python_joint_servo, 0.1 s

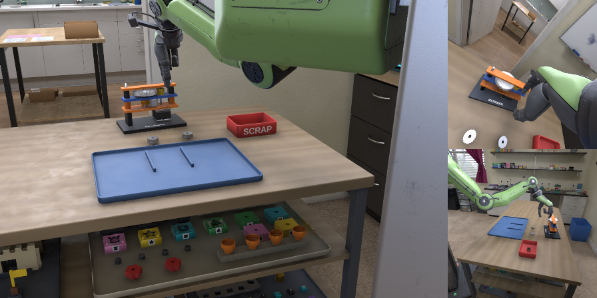R joints 35 28 79 -86 34, 611 -436 998, -2 -4 -100, 70 -71 1, 26, tips 15 18 124, 15 76 125, 6 43 74, -10 40 66. Torso joints 785. Base. Camera -135 445 1245, 51 -78 -36, -84 -54 -1
arm.servo_j([0.605, 0.481, 1.384, -1.503, 0.599])
arm.gripper.move(0.026)
arm.move_thumb(0.015, 0.018, 0.124)
arm.move_index(0.015, 0.076, 0.125)
arm.move_middle(0.006, 0.043, 0.074)
arm.move_ring(-0.010, 0.040, 0.066)
torso.move(0.785)
base.move(0.000, 0.000, 0.000)

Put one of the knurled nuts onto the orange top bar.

arm.servo_j([0.462, 0.499, 1.519, -1.543, 0.745])
arm.gripper.move(0.024)
arm.move_thumb(0.015, 0.022, 0.123)
arm.move_index(0.015, 0.070, 0.124)
arm.move_middle(0.006, 0.043, 0.072)
arm.move_ring(-0.010, 0.040, 0.064)
